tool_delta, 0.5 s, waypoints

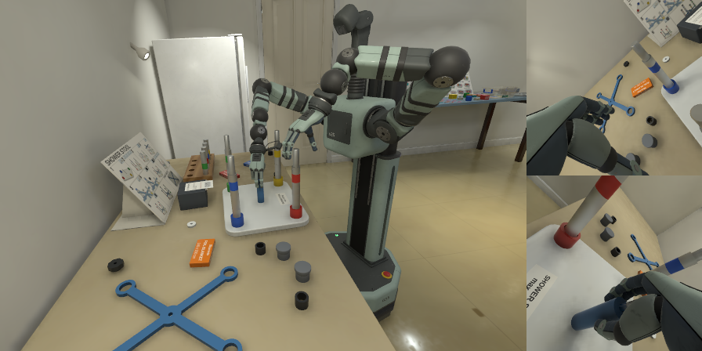R -33 419 899, -1 100 -2, -13 -2 -99, 24, tips 12 22 104, 20 58 105, 4 59 105, -9 36 47. L 94 227 691, 0 100 0, 90 0 43, 81, tips 13 10 103, 18 -89 104, 3 -89 105, -11 -90 102. Base. Camera 521, -2 40 92, 100 5 0

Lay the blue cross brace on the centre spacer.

R499501445500500500518t501490500i500509500m501508499r500498507 L500500500 B500500500
